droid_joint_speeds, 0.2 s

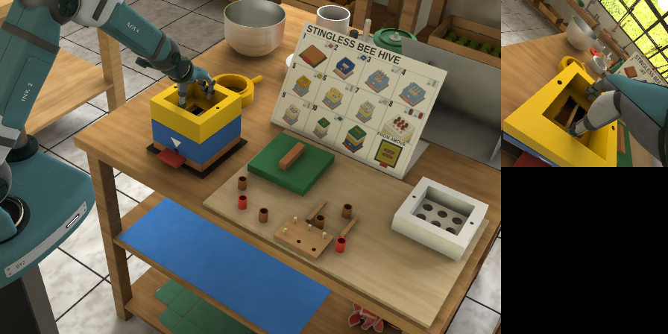R joints -86 35 102 5 2, 90 611 151, -2 2 -100, 10 99 2, 87, tips 15 0 126, 21 105 124, 4 99 128. Torso joints 708. Base. Camera 850 -429 1053, -37 66 -66, 86 52 4

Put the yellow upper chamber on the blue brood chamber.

[0.00, 0.01, 0.00, -0.01, 0.00, 0.00, 0.005, 0.005, 0.005, 0.000, 0.000, 0.000, 0.000, 0.000, 0.000, 0.000, 0.000, 0.000, 0.00]
